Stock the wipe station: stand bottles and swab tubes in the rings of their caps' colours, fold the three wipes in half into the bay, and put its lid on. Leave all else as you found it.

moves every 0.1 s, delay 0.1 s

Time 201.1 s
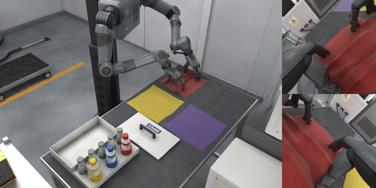C539 R551762586499600500585501448096t517488622i529606623m506604625r487540567e443731587 L584761616502600500438501579096t518508622i529393623m506394625r487460566e557697724

R501485501t500502501i500497501m500499500 L497486501502500502500i500503501m500502500
R500489501501500501500m500501499 L496492502t499501500m500501500
R500495500m500502499 L496497501t499501500
R501499500
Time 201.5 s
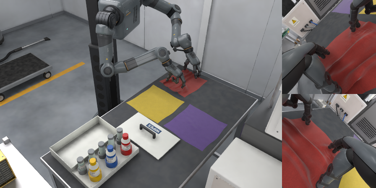C539 R551757587497600501585503448096t517489623i529604624m506602625r487540567e445731586 L583756616500600501438499579096t517509622i529396624m506396625r487460566e558695724

hold
hold
Rt499503501i499495501m500497500 Lt500493501i500504501m500502500
Rt499509501i499489501m500491500 Lt500487501i499510501m500508500
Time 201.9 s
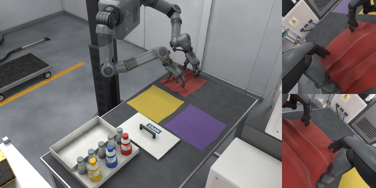C539 R551757587497600501585503448096t517490623i529603624m506604625r487540567e446731586 L582756616500600501438499579096t517510622i529397624m506396625r487460566e558695724

Rt500512500i499487500m500488500 Lt500485501i499513500m500512500
Rt500511500i499489500m500488500 Lt500488500i499510499m500512500
Rt500509499i499491499m500488500 Lt500487500i499509500m500512500
Rt500505500i500495500m500495500 Lt500492500i499511500m500512500
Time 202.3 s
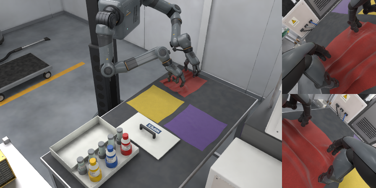C539 R551757587497600501585503448066t517505624i527586625m506588625r487540567e446731586 L582756616500600501438499579063t517491624i527412625m506411625r487460566e558695724

Rt500505500i500497500m500495500 Lt500497500i500501500m500504500
Rt500504500i500498500m500498500 Lt501490499i500503499m500502499r500500499
Rt500511500i500494500m500495500r500500498 Lt500499500i500502500m500503500r500500501
Rt500501500i500499500m500499500r500500501 Lt500499500i500505500m500505500r500500501
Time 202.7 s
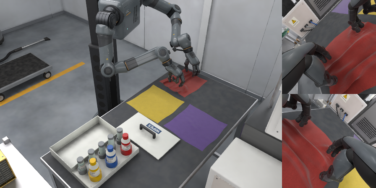C539 R551757587497600501585503448057t517510624i527583625m506583625r487540566e446731586 L582756616500600501438499579049t517483623i527418624m506417624r487460566e558695724

Ri500501500r500500501 Lt500499500i500502500m500501500
Rr500500501 Lt501486498i500507500m500505499r500500498
Rm500501500 Lt500501500i500501500m500502500r500500499
hold
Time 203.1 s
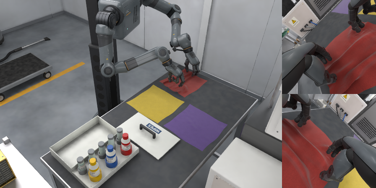C539 R551757587497600501585503448056t517510624i527582625m506583625r487540567e446731586 L582756616500600501438499579037t518477623i526424625m506423624r487460566e558695724

L500501500i500498500r500500501
R500504500 L500505500
R500509500 L500509500
R500510500 L500510500
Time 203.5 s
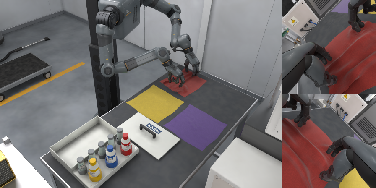C539 R551758587497600501585503448056t517510624i527583625m506583625r487540567e446731586 L582758616500600501438499579046t517484623i526422625m506422624r487460567e557695724

R500508500 L500508500
L500504501
hold
hold
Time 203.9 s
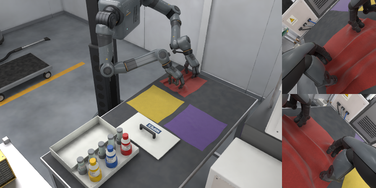C539 R551761587497600501585503448056t517510624i527583625m506583625r487540567e445731587 L582760616500600501438499579046t517484623i526422625m506422624r487460567e557697724

hold
R500501500 L500501500
R500502500 L500502500
R500502500 L499503500
R500502500 L499504500
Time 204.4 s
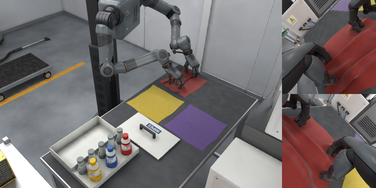C539 R551761587497600501585503448056t517510624i527583625m506583625r487540567e445731587 L582761616500600501438499579046t517484623i526422625m506422624r487460567e556697724

R500503500
R500504500
R500503500
R500504500 Lm500499500
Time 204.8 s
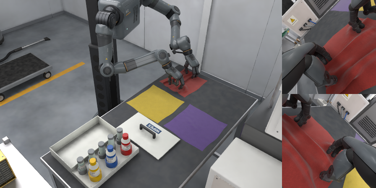C539 R551762587498600501585502448056t517510624i527583625m506583624r487540567e444731587 L582761616501600501438500579046t517484623i526422624m506422624r487460567e556697724

hold
Lm500499501
R500503500
L500504500m500499501
Ri500501501
hold
Ri500501500 Lm500498501
Rm500500501
hold
Ri500501500 Li500499501
R500504500500500500500 L499504500500500500500
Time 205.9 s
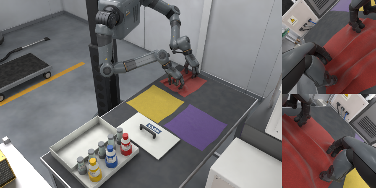C539 R551762587498600501585502448056t517510624i527583625m506583625r487540567e444731587 L582761616501600501438500579046t517485623i526422625m506423624r487460567e556697724

R499504500500500499500
L500504500500500500500m500498501
L500504500i500499500
hold
hold
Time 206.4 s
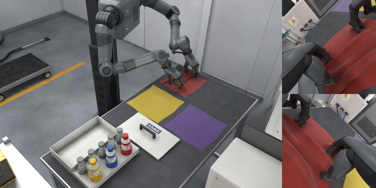C539 R551762587500600500585500448056t517510624i527583625m506583625r487540567e443731587 L582761616502600500438501579046t517484623i526422625m506422625r487460567e556698724

Lm500498500
Rt500505500i500495500m500494500 Lt500495500i499506499m500505499
hold
Ri500495500 Lm500505500
R500505499t500505500i500495500m500500499 Lt500495500i500504500m500504500
Ri500495500 Li500504500m500504500
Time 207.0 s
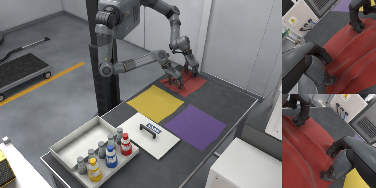C539 R551762587500600500585500448051t517512624i526578625m506581625r487540567e443731587 L582761616501600500438500579039t516483624i526428624m506427624r487460567e556698724

R500504499t500501500i499495500 Lt500495500i500504500m500505500
Ri499495500 Lt501494500i500504500m500505500
Rt500499500i499494500 Li500504500m500505500
Ri499494500 Lt501493500i500504500m500505500
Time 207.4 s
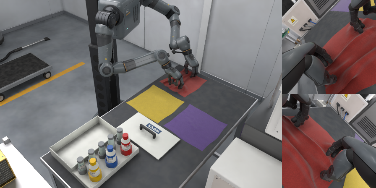C539 R551762587499600501585501448050t517512624i526574625m506582624r487540567e443731587 L582761616501600501438500579033t516482624i525433624m506433624r487460567e556698724

Ri499493499 Li500504500m500505500
R499505500t500507500i500495499m500497500 Lt501492499i500504500m500505500
Rt501520498i499490498m500491499r500500497 Lt501491499i500504500m500505500
Rt503532493i499486496m500486497 L501503499i500505500m500505500
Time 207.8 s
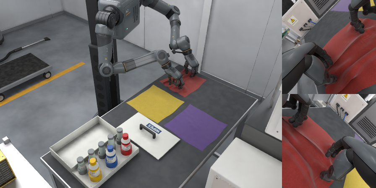C539 R551762587499600501585501448045t516512624i525568625m506580624r487540567e443731587 L582761616501600501438500579026t516481624i525437625m506439625r487460567e556698724

Rt503535491i499485495m500485496r500500497 Lt500492500i500505500m500505500
R502503498499500500500t503528491i499487496m500487497r500500497 L501504500t500494500i499506500m500505500
R501501499t501514495i499490498m500490498r500500497 L500504501t500494500i499506500m500505500
R499502500t501511497i499488498m500493499r500500497 Lt500493500i499506500m500506500
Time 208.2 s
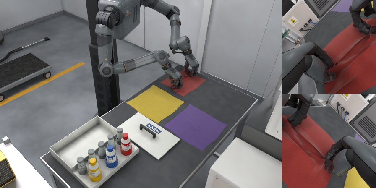C539 R551763587499600500585501448001t518542618i524557622m506563621r487540562e443731587 L582760616501600500438501579014t517473624i524442625m506445625r487460567e556698724

R499504500t502512496i499486497m500493499r500500497 Lt500494500m500506500
Rt502515494i499485495m500493498 Lt500494500i500502499m500506500
Rt502517493i499483494m500492498r500501497 Lt500494500m500502499
Rt502519492i499483493m500492497 Lt500494500
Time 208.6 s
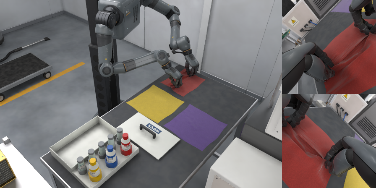C539 R551762587500600500585500448000t518541619i524555624m506558621r487540559e443731587 L582760616502600500438502579002t517466624i524446625m506449626r487460567e556698724

R499505499i498482493 Lt500494500
R499505499t503521491i498481493m500493497r500501499 Lt500493499
Lt500492499
R500505500t503522490i498480492m500492497r500501499 Lt501491498i500504499m500504498
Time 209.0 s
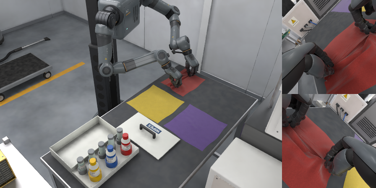C539 R551762587500600500585500448000t518540621i524554625m506555621r487542557e443731587 L582760616502600500438501579000t517461625i524445625m506448626r487460567e556698724

R500505500t503524489i498480492 Lt502480492i499510496m500511494r500500498
Ri498480492m500495499 Lt504469485i499516493m500517491r500500497
R499504499t505521490 Lt505466482i499517492m500518490r500500497
Rt505521490i498481491m500495498 Lr500500497
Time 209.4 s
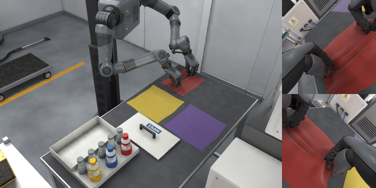C539 R551762587500600500585500448000t515545620i524551625m506551620r486543556e444731587 L582761616502600500438501579000t516459624i524446625m506450624r487460565e556698724

Rt505522490i498481491m500494497 Lr500500497
Lt506467483r500500497
L502505501r500500497
Lr500500497
